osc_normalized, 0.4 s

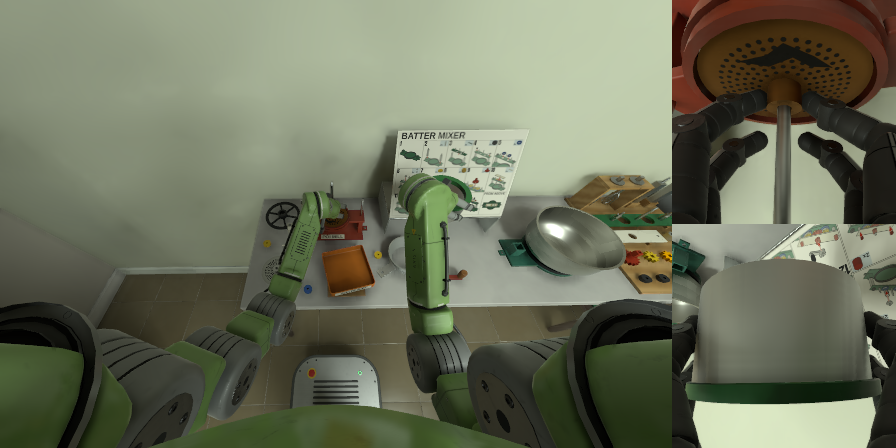R 532 -306 328, 55 -54 -64, 70 72 0, 112, tips 19 -66 149, 18 62 148, -18 68 146, -18 -71 145. L 663 7 127, 59 -19 -78, 31 95 0, 23, tips 18 19 146, 18 -19 147, -18 -21 146, -18 20 147. Base. Head 0 55. Camera 106 -1 813, 58 0 -82, 0 -100 0

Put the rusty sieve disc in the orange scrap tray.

[0.000, 0.000, 0.000, 0.000, 0.000, 0.000, -0.55, 0.000, 0.000, 0.000, 0.000, 0.000, 0.000, 0.000, 0.000, 0.000, 0.000, 0.000, 0.000, 0.000, 0.000, 0.000, 0.000, 0.000, 0.000, 0.96, 0.000, -0.140, -0.077, 0.000, 0.203, -0.125, 0.000, 0.199, -0.114, 0.000, -0.195, -0.120, 0.000, 0.000, 0.000, 0.000, 0.000]
